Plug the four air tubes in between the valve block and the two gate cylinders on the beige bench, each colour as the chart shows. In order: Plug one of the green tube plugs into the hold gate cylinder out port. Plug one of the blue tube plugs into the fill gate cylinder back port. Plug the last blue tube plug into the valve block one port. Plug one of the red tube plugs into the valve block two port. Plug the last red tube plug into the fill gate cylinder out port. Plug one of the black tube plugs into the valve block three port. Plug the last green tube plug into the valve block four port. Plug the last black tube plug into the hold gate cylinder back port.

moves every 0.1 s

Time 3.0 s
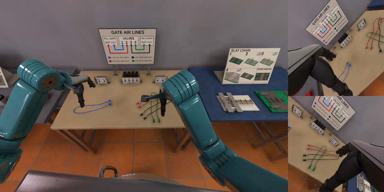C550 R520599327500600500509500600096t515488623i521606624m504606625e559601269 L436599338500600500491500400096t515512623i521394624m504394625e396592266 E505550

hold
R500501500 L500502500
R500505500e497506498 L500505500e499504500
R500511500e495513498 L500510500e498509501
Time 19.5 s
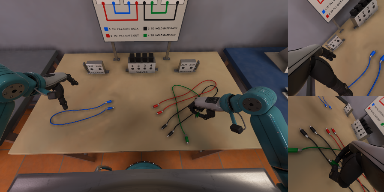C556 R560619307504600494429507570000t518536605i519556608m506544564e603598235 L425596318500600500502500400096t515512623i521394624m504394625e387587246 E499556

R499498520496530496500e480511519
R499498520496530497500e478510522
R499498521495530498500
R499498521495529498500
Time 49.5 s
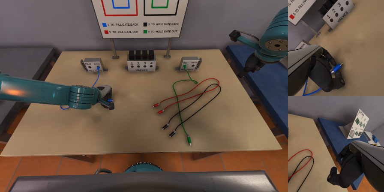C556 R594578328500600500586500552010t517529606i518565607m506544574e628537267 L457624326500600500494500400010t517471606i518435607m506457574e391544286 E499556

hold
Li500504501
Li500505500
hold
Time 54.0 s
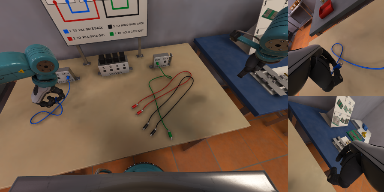C556 R594578328500600500586500552010t517529606i518565607m506544574e628537267 L408608315512598512582483555000t518463605i519443607m507455563e377541271 E499556

B503488430
B503489434
Lt503484492i504518487 B503490440
B502491449
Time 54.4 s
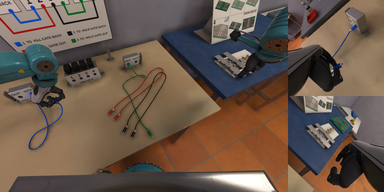C556 R594578328500600500586500552010t517529606i518565607m506544574e628537267 L408608315512598512582483555000t518463605i519443607m507455563e377541271 E499556

B502493461
B501496474
B500499488
hold
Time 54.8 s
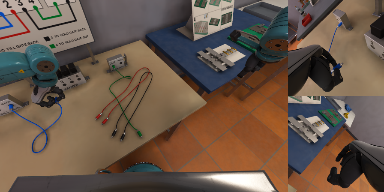C556 R594578328500600500586500552010t517529606i518565607m506544574e627537267 L408608315512599512582483555000t518464605i519444607m507455563e377541271 E499556

hold
hold
hold
hold
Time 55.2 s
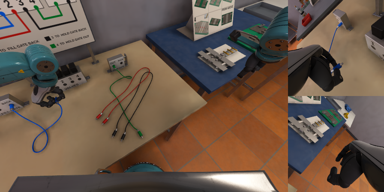C556 R594578328500600500586500552010t517529606i518565607m506544574e628537267 L408608315512598513582483555000t518464605i519444607m507455563e377541271 E499556

hold
L496503507
L491506515
L486511524
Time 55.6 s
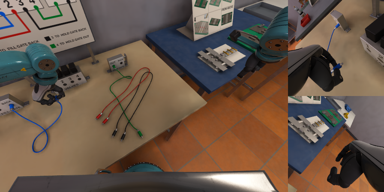C556 R594578328500600500586500552010t517529606i518565607m506544574e628537267 L405609319512598512582483555000t518464605i519444607m507455563e378541272 E499556

L483514529501500500500
L484514528
L486512523
L489508518
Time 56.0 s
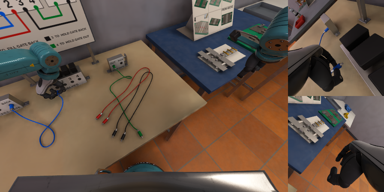C556 R594578328500600500586500552010t517529606i518565607m506544574e628537267 L399615330512598513582483555000t518464605i519444607m507455563e382544277 E499556

L492504513
L495502509
L497500506
L497500505
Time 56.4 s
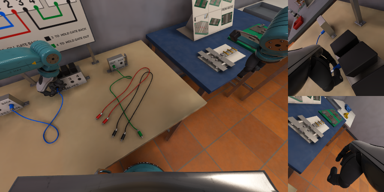C556 R594578328500600500586500552010t517529606i518565607m506544574e628537267 L397616334512598513582482555000t518464605i519444607m507455563e383544279 E499556

L497500505
L497500506500498500500
L497499507500496500500
L497498508500496499500
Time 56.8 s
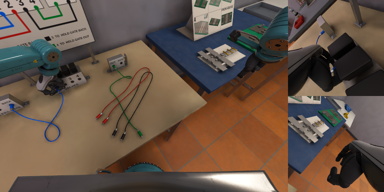C556 R594578328500600500586500552010t517529606i518565607m506544574e627537267 L396616336512598513580483558000t517463605i519443607m507455563e384545280 E499556

L497498508500496499500
L496499508500497500500t504485493i504518486
L496499508
L497499508500499500500
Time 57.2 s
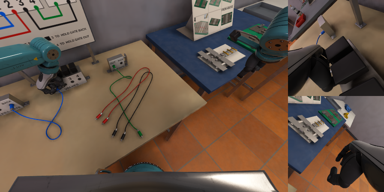C556 R594578328500600500586500552010t517529606i518565607m506544574e627537267 L395616337512598512578483561000t516463605i519443607m507455563e386545282 E499556

L498499506501500500500
L499500503501503500500
L500500500501505500500
L501500499501504500500
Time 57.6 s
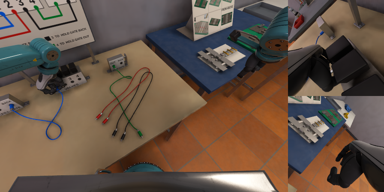C556 R594578328500600500586500552010t517529606i518565607m506544574e628537267 L395616336512598513580482557000t517464605i519444607m507455563e385545281 E499556

hold
hold
L501500500
L502500499
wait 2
L502500498
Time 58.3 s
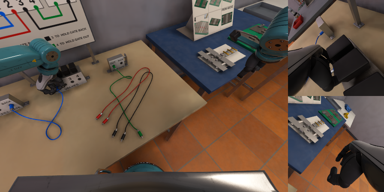C556 R594578328500600500586500552010t517529606i518565607m506544574e628537267 L396616336513598514580482557000t518464605i519444607m507455563e384544280 E499556

hold
hold
L500500500500500500500
hold
hold
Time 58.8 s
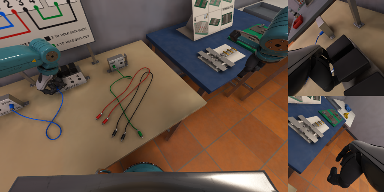C556 R594578328500600500586500552010t517529606i518565607m506544574e628537267 L396616336513598514580482557000t518464605i519444607m507455563e384544280 E499556

hold
L501500498t502487494i503516488
L502500498500500501500t501494498i501507496
Lt500501500i499500500
L501500498t500501500i500499500
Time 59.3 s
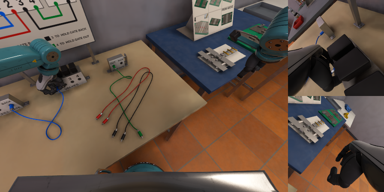C556 R594578328500600500586500552010t517529606i518565607m506544574e628537267 L396615336512598514581482557001t518465606i518443608m507455563e384544280 E499556

Lt500502500i500498500
L501499498t499502501i500498500
L501493497t499504501i499495500m500500501
L501485496499499500500t498511500i498488499m500501505
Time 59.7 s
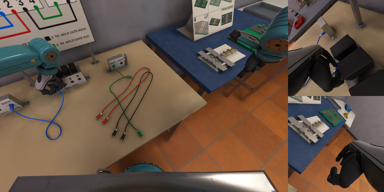C556 R594578328500600500586500552010t517529606i518565607m506544574e628537267 L396613335512598514580482557006t518468607i518439608m507455563e384544279 E499556

L504479491499495499500t499509500i499489500m500502507
L508476487500489500500t499507501i499492500m500501507
L512474483500481500500t500502500m500500506e497488498
L517475480498474501500t500501500m500499504e500482501
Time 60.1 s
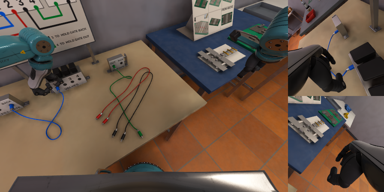C556 R594578328500600500586500552010t517529606i518565607m506544574e628537267 L400603329509598516567482572018t517477607i517429608m507457572e382540278 E499556

L523481480497470501500m500499503e505479507
L530488483497469501500e510480512
L534495486496470500500e512486513
L536499489495470500500e512495512
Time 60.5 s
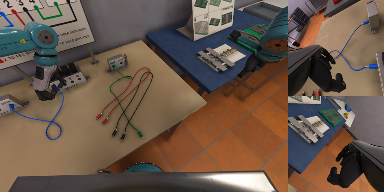C556 R594578328500600500586500552010t517529606i518565607m506544574e628537267 L412599322501599513530487595019t517477606i517429608m507456574e385532281 E499556

L536503491495469500500e512503512
L537506493495470499500
L537507494496470498500
L536508494496470498500
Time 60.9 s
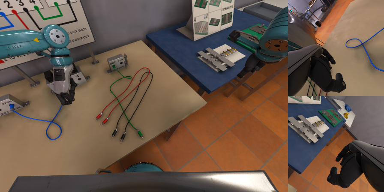C556 R594578328500600500586500552010t517529606i518565607m506544574e628537267 L428601318497600507485493599019t517477606i517429608m507456574e389535286 E499556

L535509494496470498500
L535510494496470497500
L535512493497470497500
L534514492499470497500
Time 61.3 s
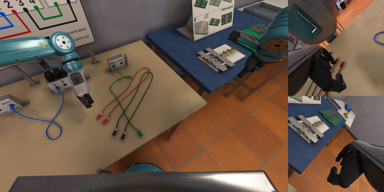C556 R594578328500600500586500552010t517529606i518565607m506544574e628537267 L443606315498600501445499583019t517477606i517429608m507456574e390539286 E499556

L530518491499469497500
L525521491500471498500
L514524491500480499500
L503523492500489499500
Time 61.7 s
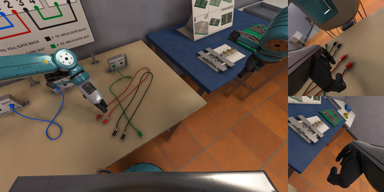C556 R594578328500600500586500552010t517529606i518565607m506544574e628537267 L451614311500600499419500559019t517477606i517429608m507456574e387543283 E499556

L499515496500495499500
hold
hold
hold
L498501497501500500500i500501500
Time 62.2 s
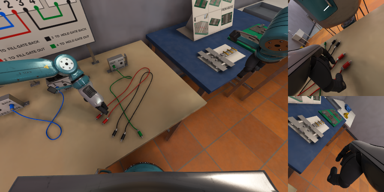C556 R594578328500600500586500552010t517529606i518565607m506544574e628537267 L451617311501600499418501557019t517477606i517429608m507456574e386545282 E499556

L496503495501499500500
L493505493
L492507492500499500500
L495509494500499500500
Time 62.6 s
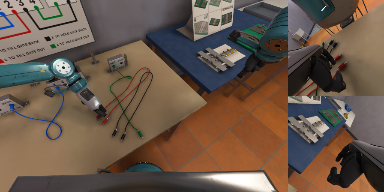C556 R594578328500600500586500552010t517529606i518565607m506544574e628537267 L449619308501600500417500556019t517477606i517430607m507456574e383545279 E499556

L498510497
L499509499
L499506500
L497503502
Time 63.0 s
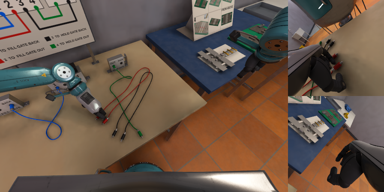C556 R594578328500600500586500552010t517529606i518565607m506544574e628537267 L448623307500600500417500555019t517477606i517430607m507456574e383547278 E499556

L494501504
L494500504
L496500503
L500501500
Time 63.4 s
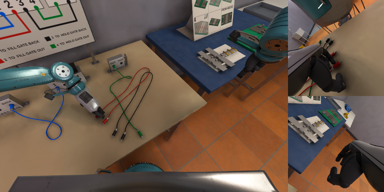C556 R594578328500600500586500552010t517529606i518565607m506544574e628537267 L446623308501600500417500555019t517477606i517430607m507456574e383547278 E499556

L504502498
L504504498
L502505498
L501504499
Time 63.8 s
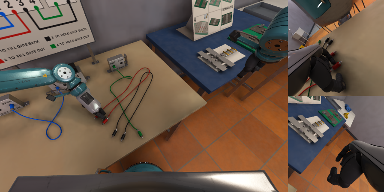C556 R594578328500600500586500552010t517529606i518565607m506544574e628537267 L447624308501600500417500555019t517477606i517430607m507456574e383548278 E499556

hold
Lt500499500i500499501
hold
Lt500497500i500502501
Lt500495500i500504501
L500502500499499501500
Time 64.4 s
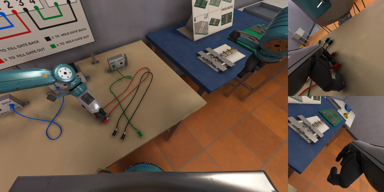C556 R594578328500600500586500552010t517529606i518565607m506544574e627537267 L447624308501600500417500555014t517474606i517433607m507456574e383548279 E499556

Li501504500
Lt501498500i501504500
Li500504501
Lt500498501i500504501
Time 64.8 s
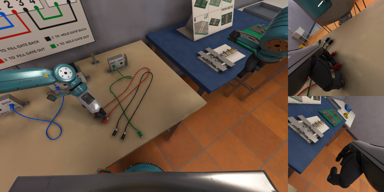C556 R594578328500600500586500552010t517529606i518565607m506544574e628537267 L447624308500600499416500555009t517471606i518437607m507456574e384548279 E499556

Lt500497501i500504501
Lt500496500i500504500
Lt500496500i500505501
Lt500496500
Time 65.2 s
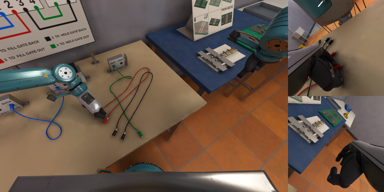C556 R594578328500600500586500552010t517529606i518565607m506544574e628537267 L447624308500600499416500555003t517467606i518442608m507456574e384548279 E499556

Li500504501
L499502500t501498498i501503498
Lt501490494i502509494m500500498
L499501500501501500500t502483489i503515489m500500497
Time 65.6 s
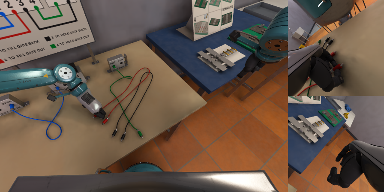C556 R594578328500600500586500552010t517529606i518565607m506544574e628537267 L447624308500600499416500555001t518466605i519444606m507456573e384548279 E499556

L499493500501503500500t502482489i503516489
L499484500501506499500t502482490i503517489m500500497
L498480501500514499500i503518489m500500497
L495482502498522499500m500500497
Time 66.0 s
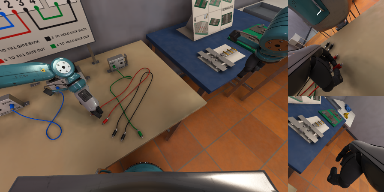C556 R594578328500600500586500552010t517529606i518565607m506544574e628537267 L446618308501600500426501567000t517464605i519444607m507456569e384546279 E499556

L491485504497527499500m500500497
L488487505497528499500
L485490506496527499500t503483490m500500497
L484492507494527499500
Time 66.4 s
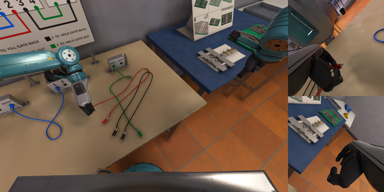C556 R594578328500600500586500552010t517529606i518565607m506544574e628537267 L441613310502600494458506591000t517464605i519444607m507456566e390544285 E499556

L484494507494527500500m500500497
L483496507494527500500
L483497507493527501500e521497516
L484498507493527502500m500499499e522493516
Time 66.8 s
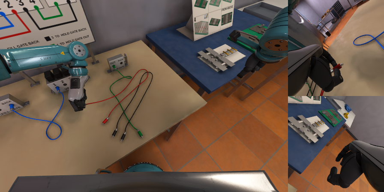C556 R594578328500600500586500552010t517529606i518565607m506544574e628537267 L434611312498599484497516599000t518464605i519444607m507456564e398544292 E499556

L484499507494527503500e523488516
L483499507494527503500e523485514
L483499506494527503500e522484512
L484500506495528504500e518488509
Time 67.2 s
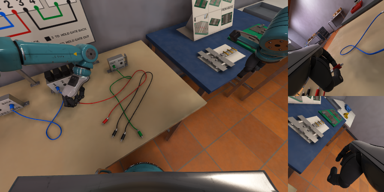C556 R594578328500600500586500552010t517529606i518565607m506544574e628537267 L426611315487597478534525590000t518464605i519444607m507455563e407538298 E499556

L484500506496528504500e512492506
L484500506497527503500
L483500506498527503500
L483499505499527503500
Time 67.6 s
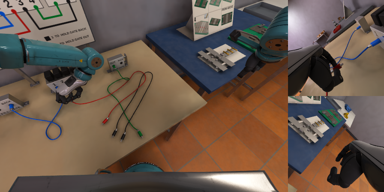C556 R594578328500600500586500552010t517529606i518565607m506544574e628537267 L418610318474595482566531568000t518464605i519444607m507455563e410535299 E499556

L487499504499522502500
L491500503500516501500
L495501502500509500500
L498500500
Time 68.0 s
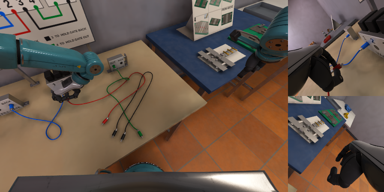C556 R594578328500600500586500552010t517529606i518565607m506544574e628537267 L415610319470595487578532553000t518464605i519444607m507455563e409533298 E499556

hold
hold
hold
hold
L495501507
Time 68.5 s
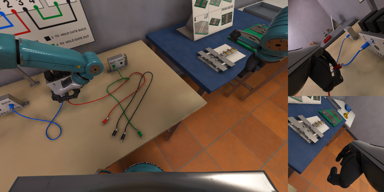C556 R594578328500600500586500552010t517529606i518565607m506544574e628537267 L415610319470595487578532554000t518464605i519444607m507455563e408532298 E499556

L490503515
L485506524
L482509529501500501500
L483510528t502483491i504518487
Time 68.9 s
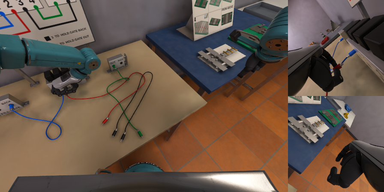C556 R594578328500600500586500552010t517529606i518565607m506544574e628537267 L408613329469594487577533554000t518464605i519444607m507455563e411535299 E499556

L486511523
L490508517
L492504513
L495501509
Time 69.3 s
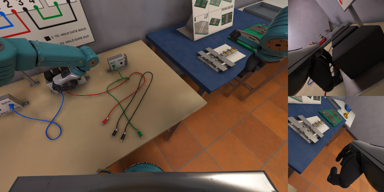C556 R594578328500600500586500552010t517529606i518565607m506544574e628537267 L404616336469594487578533554000t518464605i519444607m507455563e415540301 E499556

L496501506
L497500505
L497500505
L498500506501498500500
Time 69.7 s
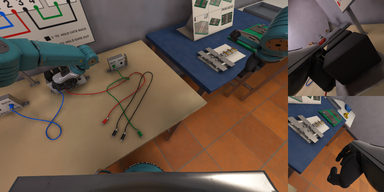C556 R594578328500600500586500552010t517529606i518565607m506544574e627537267 L402616338469594488577532554000t517464605i519444607m507455563e416541301 E499556

L498500506501497500500
L497500507502496500500
L497500507502496501500
L497500507501497501500
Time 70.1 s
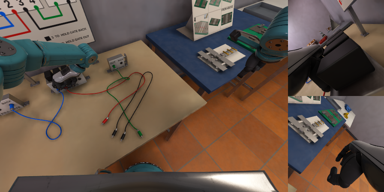C556 R594578328500600500586500552010t517529606i518565607m506544574e627537268 L402616340469594488574532559000t516464605i519444607m507455563e418543302 E499556

L496500508
L496500508501499500500
L497500506501500500500
L498501502499503500500
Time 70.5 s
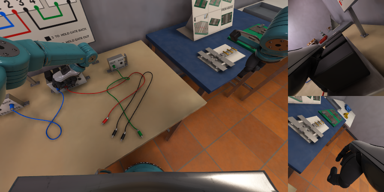C556 R594578328500600500586500552010t517529606i518565607m506544574e627537268 L401616341469594489574532560000t515464605i519444607m507455563e419543302 E499556

L499501498498505499500t505484492i504518486
L500501498
hold
hold
L501501499
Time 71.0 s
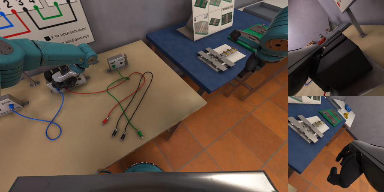C556 R594578328500600500586500552010t517529606i518565607m506544574e628537267 L401616340469594488576532556000t516464605i519444607m507455563e417542302 E499556

L502501498
hold
L501500498
hold
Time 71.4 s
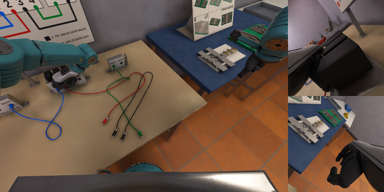C556 R594578328500600500586500552010t517529606i518565607m506544574e628537267 L402616340469594488576532556000t517464605i519444607m507455563e417542301 E499556

hold
L500500500500500500500
hold
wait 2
L501500498t503486494i503516489
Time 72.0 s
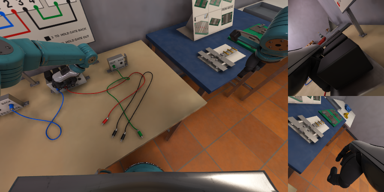C556 R594578328500600500586500552010t517529606i518565607m506544574e628537267 L402616340469594488576532556000t517464605i519444607m507455563e417542301 E499556

L501501497t501494498i501507496
Lt500501500i499500500
Li500499500
Lt499501500i500498500
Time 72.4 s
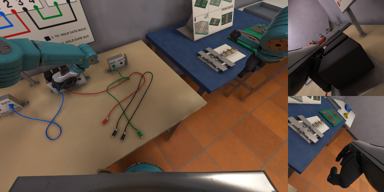C556 R594578328500600500586500552010t517529606i518565607m506544574e628537267 L402616340469594488576532556002t518466606i518443608m507455563e417542301 E499556

L501500499t499502499i500498499
L502494498t499505500i500495500m500500501
L504486497499499500500t499507501i499492500m500501505
L506478493499496500500t500504501i499494501m500502507
